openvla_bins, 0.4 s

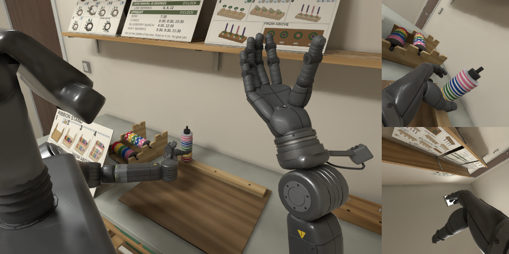R 146 -127 341, -8 -91 -42, -27 -38 88, 96, tips 15 -12 123, 21 106 124, 4 106 125, -13 107 122, -28 104 102. L -46 103 1103, 61 -13 78, 78 29 -56, 80, tips 15 1 124, 24 -94 125, 6 -95 126, -10 -40 66, -21 -39 60. Base. Camera 692, 2 -90 -43

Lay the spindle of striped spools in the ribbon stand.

128 128 128 128 128 128 255 128 128 128 128 128 128 128 128 128 128 128 128 128 128 128 139 125 143 128 128 128 165 128 120 128 128 137 128 128 137 128 128 128 128 128 128 128 128 128 128
